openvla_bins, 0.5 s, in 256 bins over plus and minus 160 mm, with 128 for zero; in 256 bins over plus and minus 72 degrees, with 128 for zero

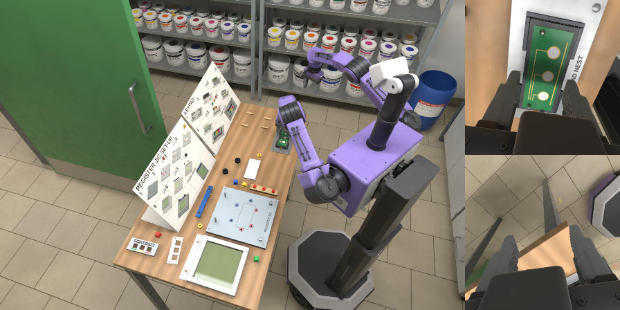R 427 -363 1798, 4 63 78, 70 54 -47, 62. L 268 -108 1710, 4 63 78, 95 22 -23, 52. Base. Camera 1321, -4 -63 -78

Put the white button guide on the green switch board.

128 128 128 128 128 128 168 61 178 68 128 126 126 140 128 128 128
